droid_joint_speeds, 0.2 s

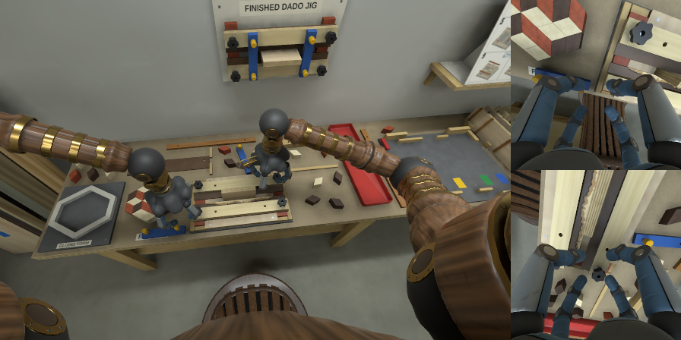R joints 47 56 -92 123 59 -106 98, 528 -111 91, 1 0 -100, 90 -45 1, 59, tips 0 -39 178, 39 0 179, 0 39 179, -39 0 178. L joints 48 104 -126 139 70 -57 -117, 426 213 90, 0 1 -100, 87 -50 0, 59, tips 0 39 179, 40 0 179, 0 -40 179, -39 0 178. Torso joints 444. Base. Camera 107 -8 786, 55 -7 -83, -13 -99 0

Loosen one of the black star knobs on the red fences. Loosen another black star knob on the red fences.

[0.45, 0.12, -0.42, 0.55, 0.03, 0.11, 1.58, 0.70, 0.000, 0.000, 0.000, 0.000, 0.000, 0.000, 0.000, 0.000, 0.000, 0.000, 0.000, 0.000, -0.42, 0.06, -0.03, -0.15, 0.13, 0.14, -1.14, 0.70, 0.000, 0.000, 0.000, 0.000, 0.000, 0.000, 0.000, 0.000, 0.000, 0.000, 0.000, 0.000, 0.000, 0.000, 0.000, 0.00]
